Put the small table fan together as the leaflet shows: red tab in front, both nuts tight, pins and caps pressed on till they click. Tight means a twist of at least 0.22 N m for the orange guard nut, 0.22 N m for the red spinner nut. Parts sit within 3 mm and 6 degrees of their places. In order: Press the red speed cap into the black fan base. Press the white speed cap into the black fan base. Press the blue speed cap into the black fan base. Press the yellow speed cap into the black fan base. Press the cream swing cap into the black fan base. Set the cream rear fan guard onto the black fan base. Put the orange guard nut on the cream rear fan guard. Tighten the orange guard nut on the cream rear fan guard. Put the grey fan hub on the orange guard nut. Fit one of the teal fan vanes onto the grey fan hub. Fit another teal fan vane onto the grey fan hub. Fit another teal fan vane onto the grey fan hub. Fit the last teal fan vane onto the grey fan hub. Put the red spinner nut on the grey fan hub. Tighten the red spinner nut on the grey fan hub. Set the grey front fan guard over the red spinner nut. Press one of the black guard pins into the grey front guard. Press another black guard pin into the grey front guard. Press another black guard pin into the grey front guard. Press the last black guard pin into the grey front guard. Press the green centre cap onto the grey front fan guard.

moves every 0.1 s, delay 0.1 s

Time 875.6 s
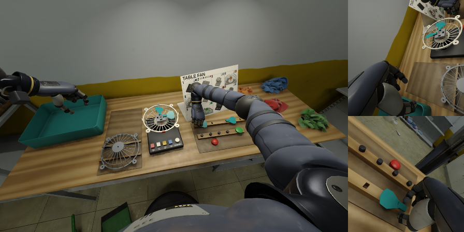C551 R537653363499600495515495401005t516532622i516561624m506543572r490540565l479539559e567580328 L400588336493600505442500418026t515481624i515424625m506456574r490460566l479461560e361557243

Rt500494502i499506502m500500502r500500502l500500501
Rt499497502i499502502r500500501
Rt499499500i499500500
Rt501514496i502485495m500500498r500500498l500500498
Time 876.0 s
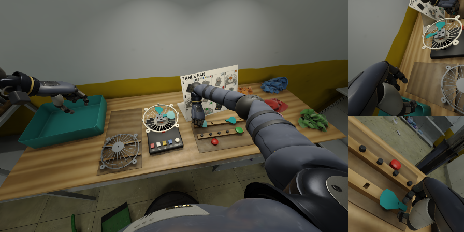C551 R537654363499600496515496401009t515529624i515563625m507543574r490540566l479539559e568580328 L400588336493600505442500418026t515481624i515424625m506456574r490460566l479461560e361557243

Rt500503500i500497500m500501500r500500501l501500500
Rt500498501i499504501r500500501l500500501
Rt501505499i501495499m499500500r500501500l500500501
Rt502519494i503482493m500500497r500500497l500500498
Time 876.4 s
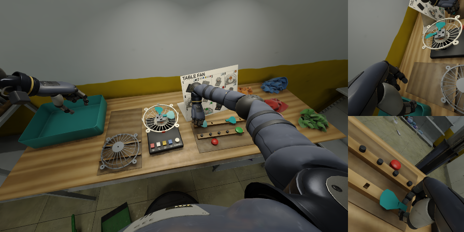C551 R537653363499600496515496401005t515533624i516561625m506544574r490540566l479539560e568580328 L400588336493600505442500418026t515481624i515424625m506456574r490460566l479461560e361557243

Rt503526490i505474489
Ri504477489m500500497r500500497
Rt503524490i505476489m500500497r500500497l501501497
Rm500500497
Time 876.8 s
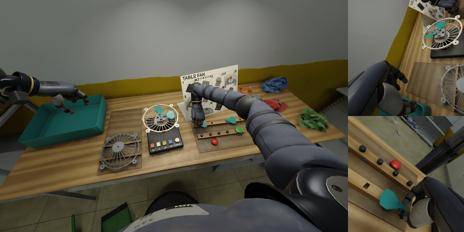C551 R537653363499600496515496401001t515535623i516558624m506544570r490540562l479539557e568580328 L400588336493600505442500418026t515481624i515424625m506456574r490460566l479461560e361557243

Rm500500497r500500497
Rm500500497r500500497l500500498
R500497500
R500493500m500500497r500501497l500500498
R500488500
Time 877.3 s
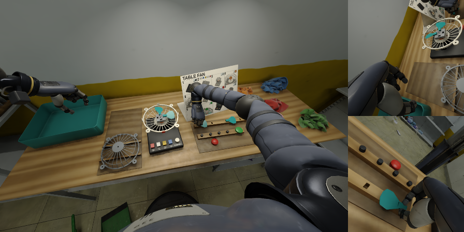C551 R537653363499600496515496401001t515535623i516558624m507544566r491540559l479540553e568579328 L400588336493600505442500418026t515481624i515424625m506456574r490460566l479461560e361557243

R500486499
R500484499m500501498r499501499l500501499
R500483500
R500485501t503525489i504478490r499501499l500501499
